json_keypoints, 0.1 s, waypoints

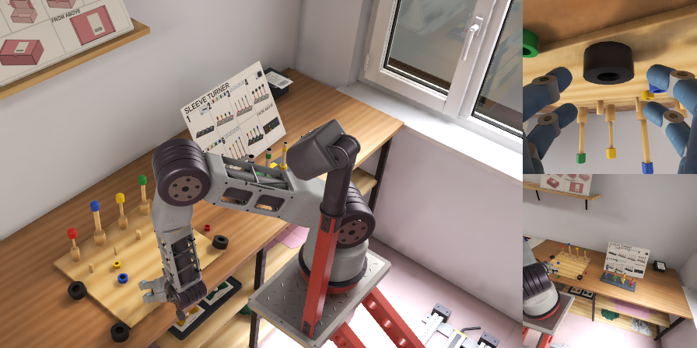R 634 245 54, 67 -24 -70, 34 94 1, 62, tips 18 -39 147, 18 39 147, -18 39 146, -18 -39 147. Base. Camera -217 962 1425, 45 -61 -65, -77 -64 6
{"arm": {"points": [553.1, 273.8, 138.3, 620.2, 206.5, 54.2, 648.0, 283.9, 54.6], "thumb": [18.3, -39.3, 146.6], "index": [18.4, 39.0, 146.5], "middle": [-18.4, 39.0, 146.3], "ring": [-18.4, -39.2, 146.6]}, "base": [0.0, 0.0, 0.000]}

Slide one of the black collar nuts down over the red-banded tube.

{"arm": {"points": [563.2, 269.0, 128.4, 631.9, 208.0, 43.6, 655.7, 274.4, 44.5], "thumb": [18.3, -31.7, 145.6], "index": [18.4, 28.0, 145.1], "middle": [-18.4, 27.9, 144.8], "ring": [-18.4, -28.1, 145.1]}, "base": [0.0, -0.7, 0.000]}
